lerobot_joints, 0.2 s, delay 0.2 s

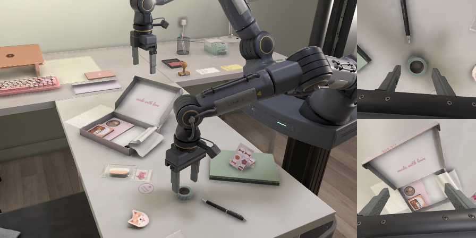R joints 8 27 -1 78 -20 73 -3, 515 -340 235, 0 0 -100, 0 100 0, 110. L joints 0 73 24 47 -45 71 -56, 648 100 46, 0 0 -100, 99 13 0, 61. Torso joints 463. Camera 1100 658 628, -53 -70 -47, -81 59 3
{"right_j1.pos": 7.9, "right_j2.pos": 27.4, "right_j3.pos": -1.1, "right_j4.pos": 77.9, "right_j5.pos": -20.2, "right_j6.pos": 72.5, "right_j7.pos": -3.3, "right_grip.pos": 100, "left_j1.pos": 0.0, "left_j2.pos": 73.2, "left_j3.pos": 23.8, "left_j4.pos": 47.4, "left_j5.pos": -45.5, "left_j6.pos": 71.4, "left_j7.pos": -55.6, "left_grip.pos": 55, "t1.pos": 462.9}

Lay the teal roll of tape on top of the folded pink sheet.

{"right_j1.pos": 7.9, "right_j2.pos": 27.5, "right_j3.pos": -1.1, "right_j4.pos": 77.8, "right_j5.pos": -20.2, "right_j6.pos": 72.6, "right_j7.pos": -3.3, "right_grip.pos": 100, "left_j1.pos": 0.2, "left_j2.pos": 73.9, "left_j3.pos": 23.5, "left_j4.pos": 47.6, "left_j5.pos": -45.7, "left_j6.pos": 70.3, "left_j7.pos": -55.4, "left_grip.pos": 55, "t1.pos": 462.9}
